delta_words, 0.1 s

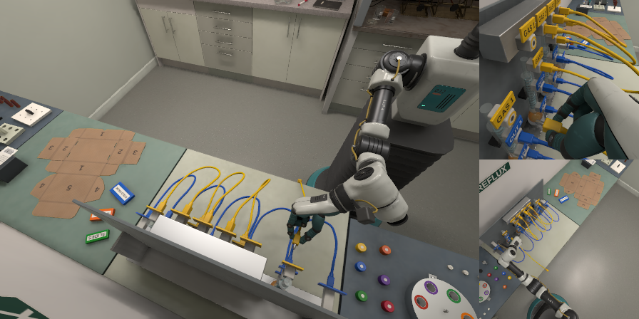R 130 584 156, -24 82 -51, -91 -1 41, 3, tips 17 34 124, 16 59 125, 7 45 62, -10 43 55, -22 42 51. Base. Camera 1679, -3 82 57, 100 4 0

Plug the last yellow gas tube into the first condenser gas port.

R left 7 down 2 near 19 tipaway 0 close 3t503528488i506472486m500500500r500500500l500500500 B500500500
